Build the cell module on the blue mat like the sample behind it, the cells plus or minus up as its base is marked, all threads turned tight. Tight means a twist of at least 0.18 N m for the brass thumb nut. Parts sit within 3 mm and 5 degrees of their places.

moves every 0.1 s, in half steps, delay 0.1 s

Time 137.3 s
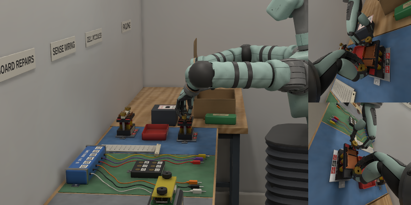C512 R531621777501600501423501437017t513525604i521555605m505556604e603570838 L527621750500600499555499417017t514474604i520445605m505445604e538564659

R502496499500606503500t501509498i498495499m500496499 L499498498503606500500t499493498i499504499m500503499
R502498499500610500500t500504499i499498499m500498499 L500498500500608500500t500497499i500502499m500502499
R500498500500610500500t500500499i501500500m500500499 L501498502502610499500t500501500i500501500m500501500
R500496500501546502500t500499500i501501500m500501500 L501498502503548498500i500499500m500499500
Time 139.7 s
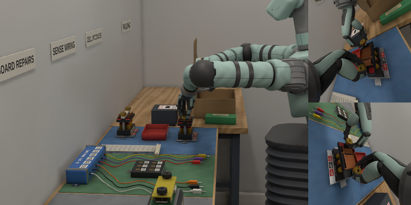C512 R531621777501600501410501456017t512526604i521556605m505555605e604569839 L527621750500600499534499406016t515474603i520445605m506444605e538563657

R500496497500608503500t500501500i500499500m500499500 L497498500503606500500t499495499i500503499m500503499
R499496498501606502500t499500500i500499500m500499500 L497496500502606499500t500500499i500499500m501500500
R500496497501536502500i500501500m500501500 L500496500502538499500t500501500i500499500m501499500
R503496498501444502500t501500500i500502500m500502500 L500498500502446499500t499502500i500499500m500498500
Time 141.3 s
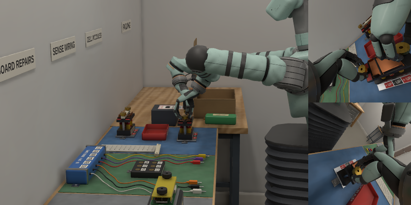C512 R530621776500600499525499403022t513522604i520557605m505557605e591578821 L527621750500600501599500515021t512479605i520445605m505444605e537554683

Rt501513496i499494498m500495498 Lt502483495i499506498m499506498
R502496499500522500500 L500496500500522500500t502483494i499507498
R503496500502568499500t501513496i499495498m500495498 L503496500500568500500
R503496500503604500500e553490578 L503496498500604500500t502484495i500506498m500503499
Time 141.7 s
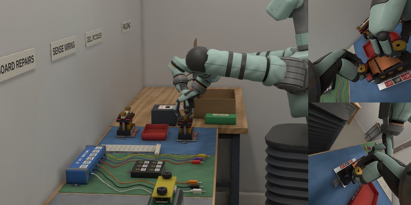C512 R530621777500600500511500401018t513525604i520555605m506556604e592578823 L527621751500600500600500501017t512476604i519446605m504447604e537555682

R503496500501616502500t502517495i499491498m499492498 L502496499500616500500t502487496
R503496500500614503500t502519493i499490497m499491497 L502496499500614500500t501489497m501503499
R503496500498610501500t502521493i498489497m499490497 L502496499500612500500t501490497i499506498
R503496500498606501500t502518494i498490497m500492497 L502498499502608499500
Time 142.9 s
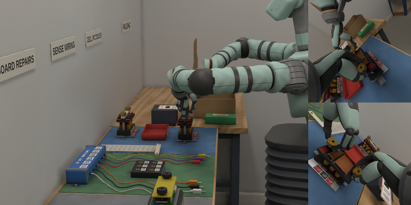C512 R531621776501600501400501493022t513523604i521557605m504557605e599562834 L527621750500600499497499400022t513477604i520441605m505443605e538570657

R500496503498396501500m500503500 L504496499500398500500
R498496501497396502500t500499500 L503496500502396499500i500501500
R498496501497394500500t500499500 L502496503503392500500t500502500
R498496501498388501500t500497500 L502496503501386502500i501500500m500499500
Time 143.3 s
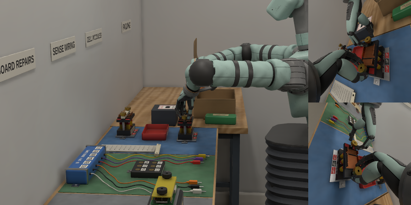C512 R531621777501600501435501424025t513522604i521559605m504560605e603569838 L527621750501600500569499428025t513479604i520441605m505441605e538563658

R502496499498384501500t500502500i499496500m501496500 L501496502500384500500t500498501i500504500m500504500e492464603
R505496496498382501500 L501496502500384500500t500496500i500502500m500502500
R504496495498410501500 L502494499498410501500t500500501i500501500m500501500
R502496496500458500500t500501500i500499500m500501500 L502494499497456502500t501496500i500501500m500501500
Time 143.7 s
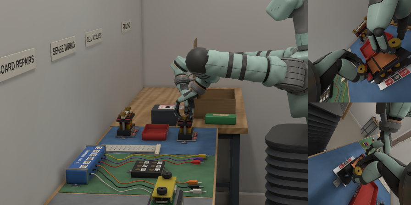C512 R530621777500600500515500401022t513522604i520556605m505557605e594577826 L527621751500600502600500504023t512479604i520443605m505443605e537555678

R503496498502516499500t501511497i499494498m500496498e505512504 L503496500497514500500t502486496i499506498m500506498
R503498500503572500500t502520493i499490497m500491497 L504498499499572498500t503477492i499510497m500510496
R503496500503606500500t502517495i499492498m500493498 L505498496500606500500t503476491i499510497m500510496
R504496499500616500500t503517495i499491498m500493498 L502496496500616500500t501480493
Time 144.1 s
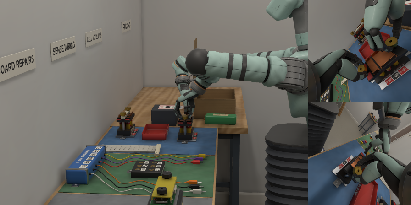C512 R530621777500600501489501401017t512525603i520555605m505555604e595579827 L527621751501600500598499479017t514475604i520446604m505446604e537556677

R504496499498614501500t503518494i498490497 L499496496500614500500
R504496499500610503500t504519493i498488496m499491497 L500496497501612502500t499483494
R503496498498606501500t503515496i498491498m499493498 L500498497503608500500t499486496i499507499m499507498
R503496498498602501500t503512496i499492498m499494498 L498496497502604499500t498488496i499506498m500506498
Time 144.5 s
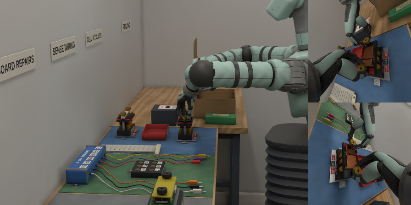C512 R531621777500600501418501443017t512526604i520555605m505555604e604571839 L527621750500600499549499413016t514475604i520446604m505445604e538564658

R503496498500602500500t502509498i499494499m500496499 L498496497503602500500t499492498i499504499m500504499e498540501
R500498497500608500500t500503499i500498499m500499499 L497498500503608500500t500497499i500502499m500502499
R499496498501598502500t499500500i500500499m501500500 L500496500502598499500t500501500i500500499m500500499
R500496500501518502500t500499500i500501500m500501500 L500496500502518499500i500499500m500499500
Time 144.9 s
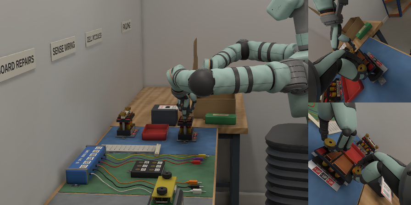C512 R531621776500600499402501518019t512524604i520556605m505555604e599564833 L527621750500600499472499404018t515475604i521445605m505444605e538570658

R503498500503432500500t501500499i500503500m500502500 L500498500500432500500t499502500i500499500m500498500
R506498501501396502500t501500499i500503500m500503500 L504496499501398502500t499502500i500498500m500498500
R504496502500390500500t500498500i500503500m500504500 L504496499503394500500t500503500m500498500
R501496502500390500500t500498500i500502500 L503496500502392499500i499499500
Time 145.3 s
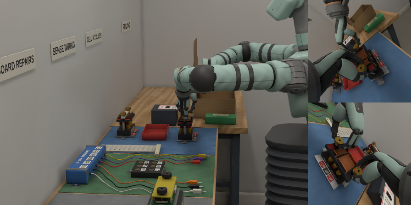C512 R531621776501600501407501462024t512522604i520559605m505559605e603567838 L527621750500600499527499404023t514478604i521442605m505441605e539565655

R498498501498390501500 L503496500502390499500t500503500
R498498501498388501500t501498500i500501500 L502496503501386502500t499502500
R501496502498386501500t501499501i500500501m500500501 L502496503501384502500t498501501i500499501m500500501
R502496499497384500500t501503501i500496500m500497501 L501496502500384500500t498497501i500503501m500504501
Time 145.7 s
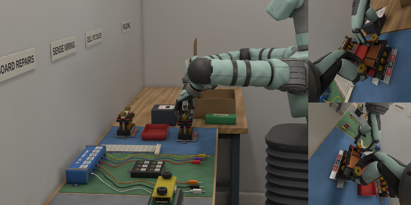C512 R530621777500600501457502410027t512520604i520560605m505560604e602574837 L527621750501600500586499448027t514480604i520441605m505441605e537562663

R502496496497384500500i500495500m500496501 L500496500500386500500i500504500
R504496495498418501500t500501500i500498500m500499500 L502494499498418501500t500495499i500503499m500502499
R503496498501466502500t500507498i499496499m500497498 L502494499497466502500t501487497i499505499m500505498
R503496498t501513496i499493498m500494497 L504496499498492501500t501497499i500501500m500501500
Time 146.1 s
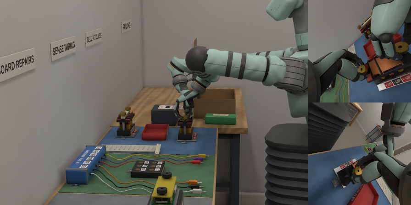C512 R530621777500600499525499403021t513523604i520556605m505557605e591578821 L527621751500600501599500515021t512478605i520445605m505445605e537554684

Rt501515496i499493498 Lt501499500i500499501m500499501
Rt501515495i499493498m500494498 Lt501493498i500502499m500501499
R502494499500502500500t502517494i499493498m500494498 L502498499499502498500t502486496i499505498m500505498
R502496499500536500500t502517494m500493498 L502498499499536498500
R503496500502584499500i499492498 L502496499500582500500
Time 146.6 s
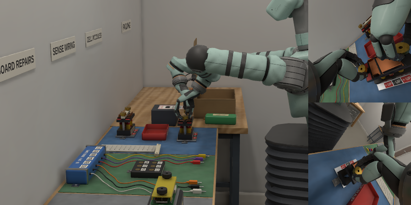C512 R530621777500600500521500402017t513525604i520554605m505556604e592578824 L527621751500600500599500511018t512476604i520445605m505446604e537556681

R503496500503610500500t501515495e554486579 L503496498500608500500t502487496i499505499
R503496500501614502500t501513496i499493498 L503498498500616500500m500505498e506540398
R503496500498612501500t500512496m499494498 L502498499502614499500t500488497
R503496500498608501500t500510498i499495499m499495499 L500496497503610500500t500489497
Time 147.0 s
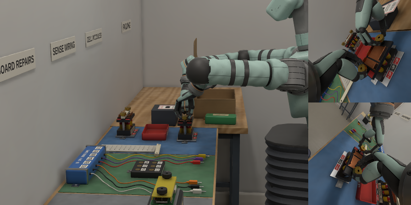C512 R531621777501600501444501417017t513525604i521555605m506556604e603571838 L527621750501600499577499436018t513475604i520444605m505445605e537564660

R503496500498606501500t500509498m500496499 L500498497503608500500
R502496499500606500500t500508498i499496499 L500498497500606500500
R502496499500608500500t500504499i499497499m500498499 L500496500500606500500t500494499i500504499m500503499
R500496500501612502500t500501500i500499500m500499500 L500498500502612499500t500499500i500501500m500501500
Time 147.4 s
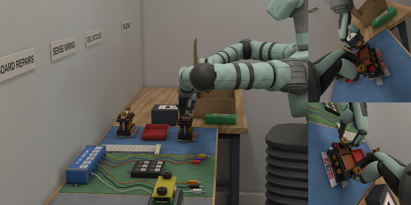C512 R531621776501600500401501484018t513525604i521555605m506556605e600562835 L527621750500600499507499400018t513474604i520443605m506445605e538568657

R500496500501578502500t501499500i500501500m499500500 L503496500503580498500t500501500i500499500m500499500
R502496499500490500500t502499500i500501500m500502500 L503498500502490499500t499502500i500499500m500499500
R504498499500418500500t502499500i500502500m500503500 L503498498500416500500t499502500i500498500m500498500
R506496501498396501500t502499500i500503500m500504500 L506494498501398502500t500503500i500498500m500497500
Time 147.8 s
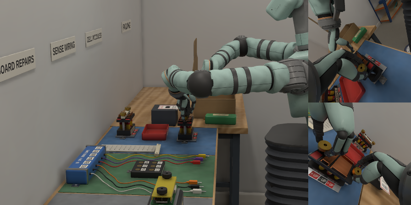C512 R530621776501600500401501516021t511522604i521556605m505557605e598560831 L526621750500600500474500403021t514476604i520442605m506443605e538571659

R504496502497396500500t501498500i500503500 L507494502500398500500i499498500
R500496503497396500500t500497500i500503500 L504498502502396499500
R497496502497394502500 L501498502503394500500i499500500
R497496500497390502500t500498500 L501496502500390500500t500501500i500501500
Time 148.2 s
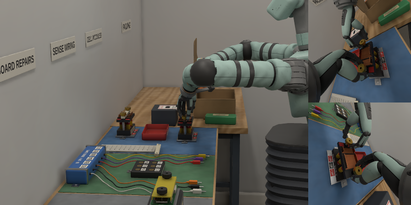C512 R531621777501600502419502442026t513521604i521559605m505560605e604566838 L527621750501600500550499413026t513479604i519439605m506441605e538562657

R500496500497388500500t500502500i499498500m500499500 L501496502500386500500t499499500i501502500m500501500
R502496499497384500500t500504500i499495500m500496500 L500496503498384501500t499497500i501505500m500504500
R502496496498386501500 L500494500498386501500i500502500m500501500e504456616
R502496496498424501500t499500500i500499500m500498500 L502494499498424501500t501488497i499506498m500505498
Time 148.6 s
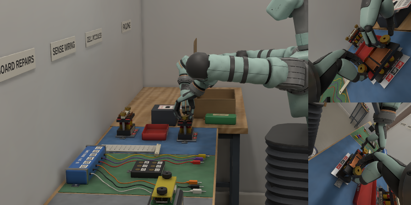C512 R530621777500600500491500400025t513521604i520558605m505559605e596576829 L527621751501600501598499481024t513478604i520441605m506442605e536558674

Rt500505499i500498499e482508469 Lt503479493i499509497m499508497
R504496499503534500500t501513496i499495498m500496498 L503496500498532501500t504475491i499510497m499510496
R503498500504588499500t502518494i499491497m500493497 L503496500498586501500t504476491i499510497m499508497
R503496500502612499500t502520493i499491497m500492497 L502496499498610501500
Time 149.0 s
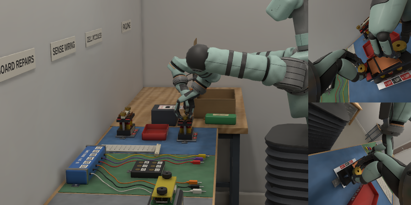C512 R530621777500600500513500401019t512524604i520555605m505557605e593578825 L527621751500600501600500503017t511475604i519445604m505446603e537554681

R503496500498616501500t504520493i498489497m500491497e551484562 L500496497500616500500t504479493
R503496500500612503500t507520493 L499496498500612500500t503482494i499509498m501507498
R504496499500608503500t509517494i498490497 L502496499500610500500t502485495i499507498m501505498
R503496500498604501500t511514496i498493498m499494498 L502496499502606499500t501488497i499506499m501504500
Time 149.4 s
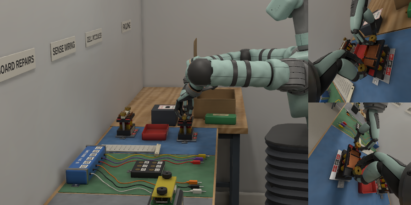C512 R531621777500600501434501425015t506527603i521554605m505555604e603573838 L527621750500600499568499427016t512474604i520445605m504446604e537563660

R503496500498602501500t513510498i498495499m499496499 L500496500502602499500t499493498i500505499m500502500e502526489
R503496498500604500500t509504500i498497500m500499500 L501496502500602500500t498496499i500503499m500501500e496550511
R502496496500612500500t502500500i500498499m501501500 L504498502500610500500t498499500i500501500m500499500
R502494493501580502500t500498500i501499499m501503500 L506496501503580500500t498499500i500500499m500498500
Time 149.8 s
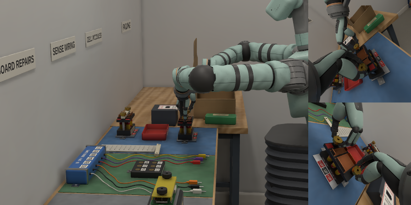C512 R530621777500600500400500493013t504529602i520555605m505554604e601565836 L526621750500600499496499400018t516475604i520443605m505447604e538569656

R502496496503490500500t500498500i500500499m500503500 L504498499503490500500t498500499i500499500m500498500
R504496499502418499500t501498500i500502500m500503500 L503498498500416500500t499500499i500498500m500498499
R505496504500394500500t502498500i500503500m500503500 L504496499500396500500t500502499i500497500m500497499
R502498503500392500500t501497500i500504500m500503500 L506496501500394500500t500503500i500497500m500497499
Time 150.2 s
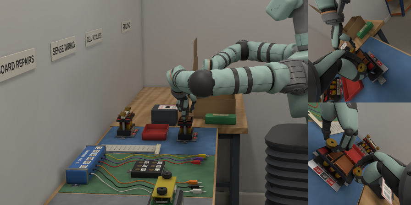C512 R531621776501600500400501496019t504525603i521556604m505558604e601565835 L527621750500600500494500400022t514476604i520441605m505443605e538569656

R498498504500392500500m500503500 L503498500500392500500
R497496502498392501500 L501498502500390500500t500503500i500500501
R498498501498388501500t504496501m500500501 L501496502500386500500t500503500i500501500m500500501
R500498500498384501500t508501502i499499501m500499501 L501496502500384500500t499499501i500502500m501500502
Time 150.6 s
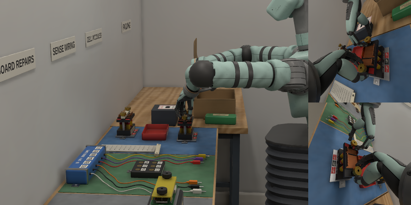C512 R531621777501600501435501424025t505522603i521559605m505561604e603572838 L527621750501600500569499428027t513479604i520439605m505440604e538563660

R503496498498382501500i499497501m500496501 L501496502498384501500t499497501i500506500m501502502
R504496495500390500500m500495500 L502494499498392501500m500504501e505452611
R504496495500432500500t502500500i500499500m500497500 L502494499498432504500t500499500i500501500m500501500
R505496496501476502500t501508498i499496499m500497499 L502494499497476502500t501493498i500501499m500502498
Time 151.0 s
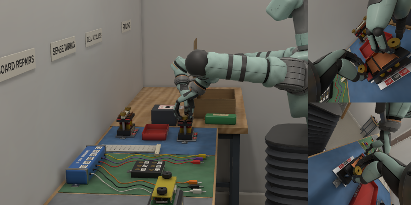C512 R530621777500600499521499402022t512523605i520557606m505558605e591578821 L527621751500600501599499510023t512479605i520444606m505442606e537554683

Rt502517495i499492498m500493498 Lt500497500i500501500m500502500
Rt502523492i499489497m499491496
Rt503523492m499491497 Lt501500500
R503496498502504499500t503524491i498489497m499491497 L502496499500502500500i500505500m500505500
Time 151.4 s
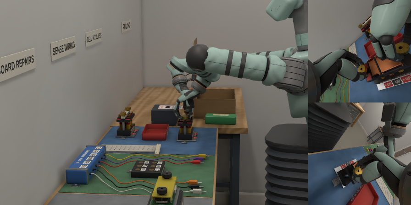C512 R530621777499600500526500403017t512525604i520555605m505555605e591578821 L527621751500600500599500515021t512478605i520444605m505444605e537553684

R503496498502514499500m500492497 L503496498500512500500t501493498i500503499m500503499
R502496499500550500500i498489496 L503498498500550500500t501483495i499507498m500506497
R503496500501586502500t504524490m500492496 L504498499500586500500t502474491i498510496m499510495
R503496500501600502500 L503496498500600500500t502473490i498511496m499511495
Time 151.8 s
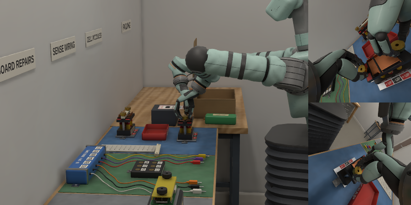C512 R530621777500600500508500400016t510526604i520555605m505555605e593578826 L527621751500600500600500498018t514477604i520447605m505446605e537556679

R502496499500598500500t510522491m500490496e541470552 L502498496501598502500t499475490
R500496500498594501500 L500498497503594500500t495477491i499514495
R502494499498590501500t516521492i497489497 L502496499502590499500t492478491
R505494496498582501500 L502496499500584500500t489478491
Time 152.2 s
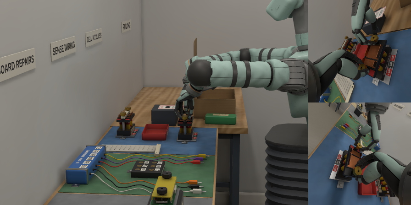C512 R530621777500600501439501421013t504528602i521554605m506554604e603572838 L527621750500600500573500432014t522473604i519445605m504448604e537564661

R505494496500578500500 L502496499501580502500
R505496496500574500500t517520492i497488495 L502496499503574500500t485480491
R505494496501568502500 L500496497503570500500t491479491m501509496
R506494491503562500500t517517493i497485494m499495498 L498494494500564500500
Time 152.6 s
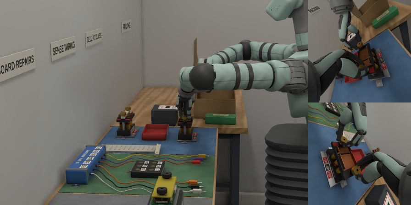C512 R530621778500600499405500469009t505532602i521555605m506551603e603564838 L527621751500600500522500402008t525469603i520448605m504448604e538566655

R504494489502558499500 L496494495500558500500
R503494488502554499500t509517493i498485496m500495498 L496496495502554499500t490487495i498509497m501509496
R504494485502548499500 L498496494502550499500
R504492485502542499500m500496499 L498494491500544500500t489494498m501507497
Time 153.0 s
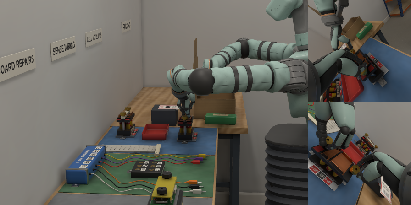C512 R530622778500600499401500513001t506536601i520554605m505547601e599561833 L527621752500600500477500403000t528457598i520450604m504451603e538570658

R502494486503536500500t510514495i498486496 L497496492500536500500t489496499m501508497
R500494487503520500500t508507498i498487496m499496499 L495496494500520500500t489500501i499507498m500507498
R502496489502506499500t509505499i498489497m500496499 L496496491500506500500t489503503i499506499m500505499
R502496489t509502501i498491498m500497500 L496496491t488506503i500504499m500503499
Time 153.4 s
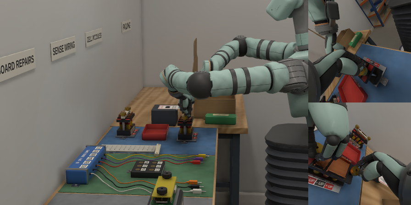C512 R530621778499600499408499538000t505542599i521552605m505548603e595559828 L528621752500600500453500412000t526454597i519451604m505452604e537574662

Rt509498502i498493498m500498500 L496496491500500500500t488509504i500503499m501501499
R501498494500500500500t509496503i498494499m500499500 L501498494t488511505i500502500m501500500
R501498494i498494498m500499499 Lt488511505
Rt509498502i499493498m500497499 Lt489509505m500502500
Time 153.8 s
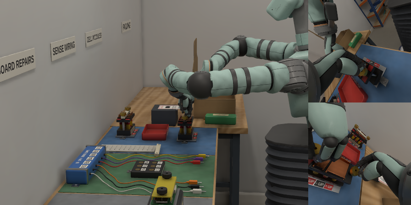C512 R530621778499600499408499539000t505541600i521552606m505549605e595559828 L528621752500600500453500412000t525455598i520451605m505451604e537574662

Ri499493498 Li500503499
Lt493509504
Rt508496502i499496498m500500499 Lt492512504i500501499m500500499
Rt507487503i499503499m500506500 Lt491519505i500495500m500494500
Rt506480504i500508500m500511501 Lt491525506i500490500m500489501
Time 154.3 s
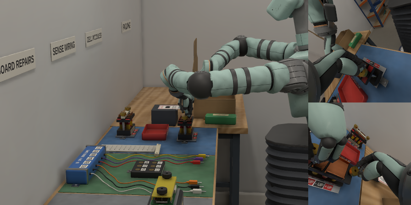C512 R530621778498600499408499539000t504540600i521551605m505550605e595559828 L529621752500600500453500412000t524456599i520450605m505451604e537574663

Rt506478504i500509500m500510501 Lt490527506i500490500m500490501
Rt507475504i500507500 Lt488531506
Rt509473505 Lt486535506
Rt511472504 Lt485538505m500499500
